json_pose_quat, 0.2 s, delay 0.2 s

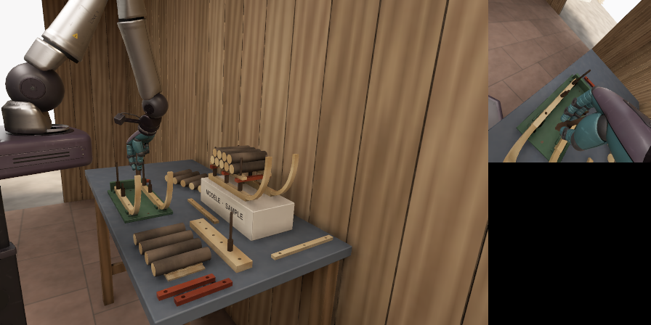R 343 45 190, 0 -5 -100, 8 100 -5, 7, tips 15 35 124, 24 56 125, 6 58 125, -10 42 56, -22 42 51. Base. Camera -191 -846 465, 76 61 -24, 63 -77 4
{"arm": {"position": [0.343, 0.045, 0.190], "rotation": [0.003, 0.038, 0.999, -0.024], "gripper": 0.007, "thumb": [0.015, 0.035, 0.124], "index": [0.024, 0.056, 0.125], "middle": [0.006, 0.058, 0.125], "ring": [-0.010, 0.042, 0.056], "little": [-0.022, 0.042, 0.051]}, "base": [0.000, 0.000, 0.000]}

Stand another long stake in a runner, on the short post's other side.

{"arm": {"position": [0.336, 0.102, 0.119], "rotation": [0.006, -0.080, 0.997, -0.016], "gripper": 0.000, "thumb": [0.016, 0.049, 0.120], "index": [0.022, 0.049, 0.123], "middle": [0.006, 0.051, 0.122], "ring": [-0.010, 0.042, 0.057]}}
